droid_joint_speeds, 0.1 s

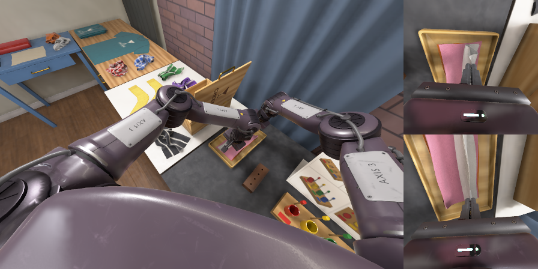R joints 81 10 -127 37 -39 27 -10, 676 -144 93, 16 23 -96, 56 78 28, 2. L joints 78 -9 -115 59 -67 -17 124, 529 -38 92, 27 15 -95, 56 78 28, 2. Torso joints 856. Base. Camera 127 16 754, 53 14 -84, 25 -97 0

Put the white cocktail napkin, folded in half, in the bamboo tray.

[-0.08, 0.13, 0.02, 0.11, 0.08, -0.09, -0.04, 0.97, -0.14, -0.10, 0.00, -0.17, 0.09, 0.04, -0.07, 0.97, 0.000, 0.000, 0.000, 0.00]
